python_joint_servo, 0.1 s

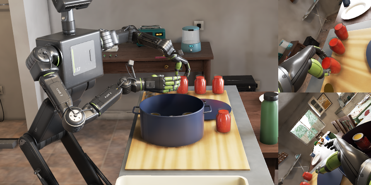R joints 43 11 -68 107 -16 -40 142, 461 192 1034, 15 99 -7, 99 -15 5, 86, tips 15 -4 125, 21 98 125, 4 98 125, -13 98 121, -28 98 106. L joints 108 107 -117 120 42 -85 93, 302 575 913, 1 2 -100, -27 -96 -2, 44, tips 15 -18 124, 23 -77 125, 6 -77 125, -10 -40 59, -21 -39 53. Torso joints 412. Base. Camera 1488 -1437 1634, -56 76 -33, 81 58 -5
right.servo_j([0.756, 0.194, -1.193, 1.870, -0.281, -0.699, 2.486])
right.gripper.move(0.086)
right.move_thumb(0.015, -0.004, 0.125)
right.move_index(0.021, 0.098, 0.125)
right.move_middle(0.004, 0.098, 0.125)
right.move_ring(-0.013, 0.098, 0.121)
right.move_little(-0.028, 0.098, 0.106)
left.servo_j([1.890, 1.867, -2.041, 2.102, 0.735, -1.492, 1.626])
left.gripper.move(0.044)
left.move_thumb(0.015, -0.018, 0.124)
left.move_index(0.023, -0.077, 0.125)
left.move_middle(0.006, -0.077, 0.125)
left.move_ring(-0.010, -0.040, 0.059)
left.move_little(-0.021, -0.039, 0.053)
torso.move(0.412)
base.move(0.000, 0.000, 0.000)

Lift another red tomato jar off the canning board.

right.servo_j([0.756, 0.197, -1.193, 1.873, -0.280, -0.699, 2.486])
right.move_ring(-0.013, 0.099, 0.121)
left.servo_j([1.958, 1.843, -2.005, 2.155, 0.783, -1.582, 1.577])
left.gripper.move(0.029)
left.move_thumb(0.016, -0.035, 0.121)
left.move_index(0.023, -0.069, 0.124)
left.move_middle(0.006, -0.068, 0.123)
left.move_ring(-0.010, -0.041, 0.058)
left.move_little(-0.021, -0.040, 0.052)
